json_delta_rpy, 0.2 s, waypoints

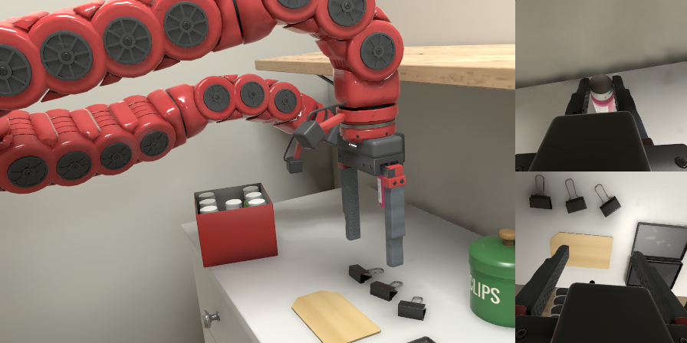R 681 -133 112, 0 0 -100, 0 -100 0, 80. L 873 118 132, 83 -8 -55, -9 -100 0, 28. Camera 368 -623 376, 32 91 -27, 93 -36 -11

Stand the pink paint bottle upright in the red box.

{"right": {"position": {"x": 0.2, "y": 0.9, "z": -0.3}, "rotation": {"roll": 0.0, "pitch": -0.1, "yaw": -0.1}}, "left": {"position": {"x": -31.3, "y": 8.1, "z": 24.0}, "rotation": {"roll": 1.2, "pitch": -0.7, "yaw": -2.4}, "grip": 0.22}}
